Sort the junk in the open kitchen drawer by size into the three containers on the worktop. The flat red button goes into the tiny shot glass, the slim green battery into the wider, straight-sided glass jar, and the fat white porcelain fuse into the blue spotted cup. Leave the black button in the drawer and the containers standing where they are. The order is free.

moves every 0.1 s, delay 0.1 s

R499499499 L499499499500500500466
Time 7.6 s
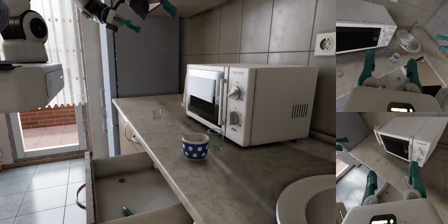C514 R497468404539539583590501457072e413405343 L472468468588538471474487404072e392405427

L507502488500498502500
L520505470499494505500
R500500499 L528508458496494509500
L529508454492496512500
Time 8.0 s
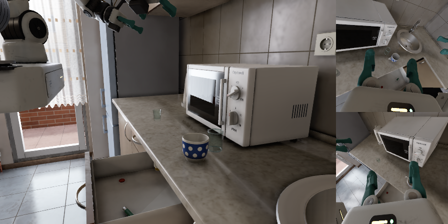C514 R497468404539539583590501457072e413405343 L477469461587542474479485404069e391405423

L527509456489499515500
L525511458488499516500
L522516461489499517500
L519522462490499517500
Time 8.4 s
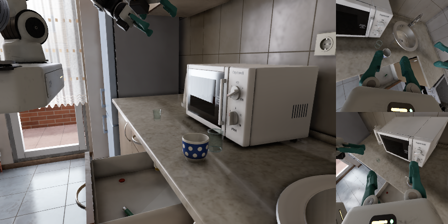C514 R497468404539539583590501457072e413405343 L488474444577555469486467407038e391405422

L513530466492498518500
L508537471493497519500
L500545477494497519500
L494552484495497518500
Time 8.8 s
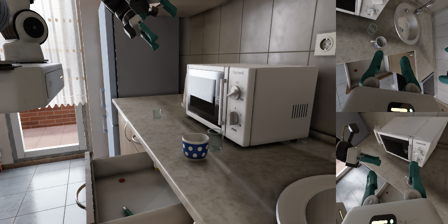C514 R497468403539539583590501457072e413405343 L493489430560571464500454411038e400406435

L487556491496497517500
L483557497498496515500
L480556500500496513500e528517532
L478556502502495512500e528519530
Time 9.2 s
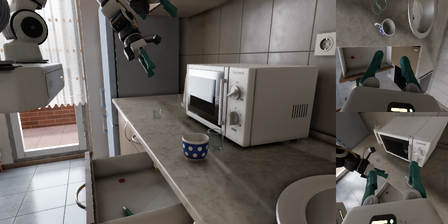C514 R497468404539539583590501457072e413405343 L489510428547580463513452413038e409409446

L478555503504494510500e528523529
L478556504506493509500
L478555505508492508500e525538539
L479554505509491507500e523546542
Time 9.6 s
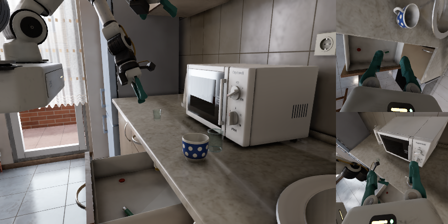C514 R497468404539539583590501457072e413405343 L479535429538589473528461412038e423423464

L479554504509489505500e523554539
L479555504510488504500e523559532
L480554504512487503500e524562521
L480554505513486502500
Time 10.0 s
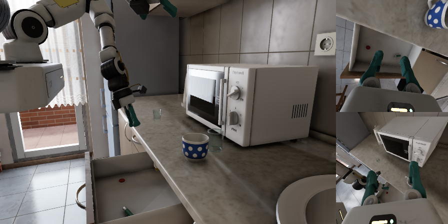C514 R497468404539539583590501457072e413405343 L472558431535593491544475414038e433446477

L480554505513485502500e528557497
L480554505513484501500e535547478
L481552505513484500500e537543464
L481551505513484499500e540537446
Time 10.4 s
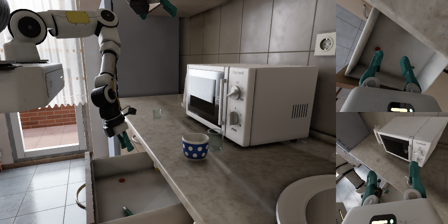C514 R497468404539539583590501457072e413405343 L465577433533594511560489421038e441463475

L481549505513484498500e539531428
L483547505512483497500e531532420
L488534504509487498500e517525439
L494516503505493499500
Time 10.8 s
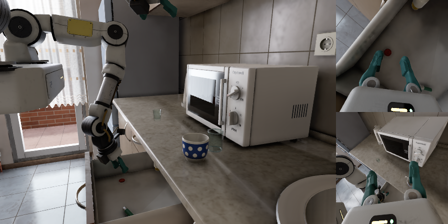C514 R497468403539539583590501457072e413405343 L457599435530589535577499436038e457481445

hold
hold
hold
hold
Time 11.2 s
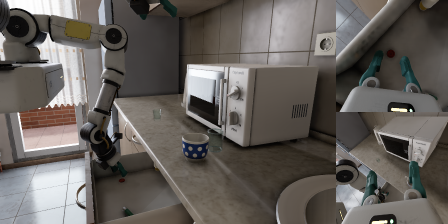C514 R497468404539539583590501457072e413405343 L457600436529588536578500437038e457481443

hold
R498499500 L499499499
L499499499
hold
hold
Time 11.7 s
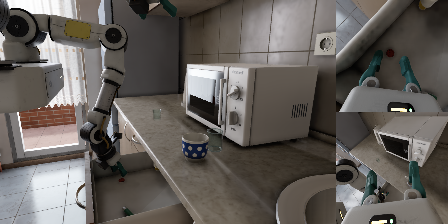C514 R497468404539539583590501457072e413405343 L457599435529588537578500437038e457481443

L500501500
L502512503e501507488
L504523507500499500500e501513479
L503522506e500515479
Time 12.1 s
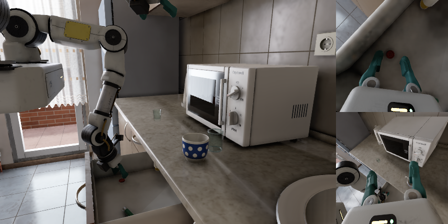C514 R497468404539539583590501457072e413405343 L458604437529588537578500438038e457484439

L501515503e499511486
hold
L499502500
hold
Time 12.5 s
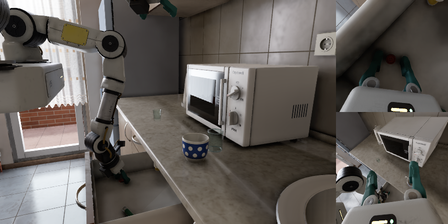C514 R497468404539539583590501457072e413405343 L459608437529588537578500438038e457487435

hold
L499501500500500500490
L499501500500500500490
L499501500500500500490
hold
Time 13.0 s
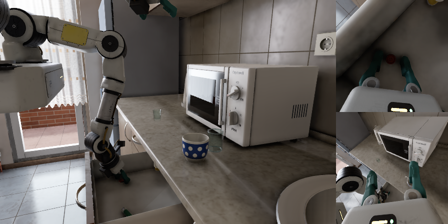C514 R497468404539539583590501457072e413405343 L459608437529588537578500438038e457487435

hold
L498501501500500500488
L498501501
hold
hold
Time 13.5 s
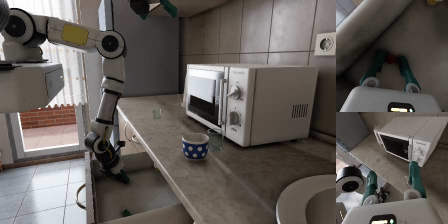C514 R497468404539539583590501457072e413405343 L459608437529588537578500438029e457487435

hold
hold
hold
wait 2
L499480498e504480485
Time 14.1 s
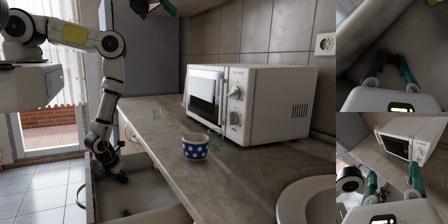C514 R497468404539539583590501457072e413405343 L459608437529588537578500438020e457487435

L501460497e506459480
Re500500499 L510448500501499499500e504446485
L518449506502498499500e500446497
L522450512502498499500
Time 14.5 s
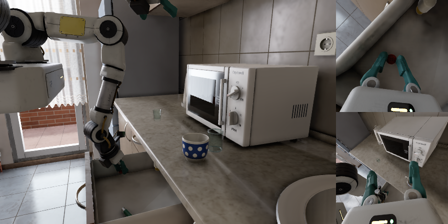C514 R497468404539539583590501457072e413405343 L460596437530588537579500438020e458474430

L521451517502498499500
L515452523502498499500
L509454529502498499500
L502457535502498499500
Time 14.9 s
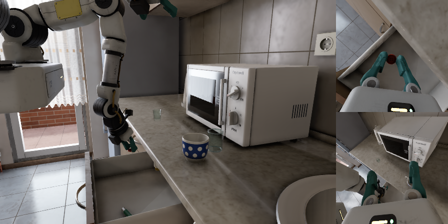C514 R497468404539539583590501457072e413405342 L468576443530587540580500440020e456453432

L499461541502497499500
L499469546
L502476551502498499500
L505483553502498499500
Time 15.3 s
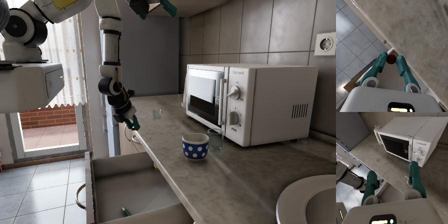C514 R497468404539539583590501457072e413405342 L470560461530586542582500443020e447437442

L509487553502497499500
L511491554
L512493553502498499500
L513495553502498499500
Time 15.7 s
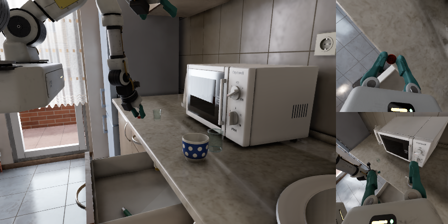C514 R497468404539539583590501457072e413405342 L474556482529585545584500445020e444435451

L514496553502498498500
L514496552502498498500
L515496552
L515497552502498499500
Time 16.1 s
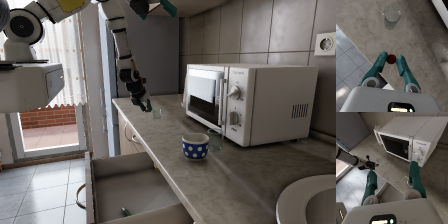C514 R497468404539539583590501457072e413405342 L479555501529583547585500447020e443438457

L514497549
L509497531501499499500
L503498512
hold
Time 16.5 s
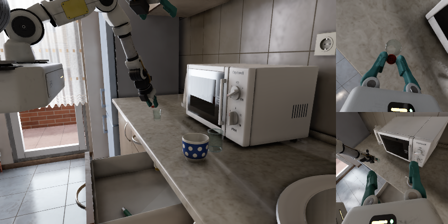C514 R497468404539539583590501457072e413405342 L485554520529582549586500449020e444444463

hold
hold
L500499499
L501500500
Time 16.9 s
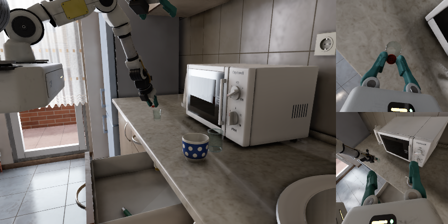C514 R497468404539539583590501457072e413405342 L485554520529582549586500449020e444444463

L504503504
L507506509
L509509511
L509508511
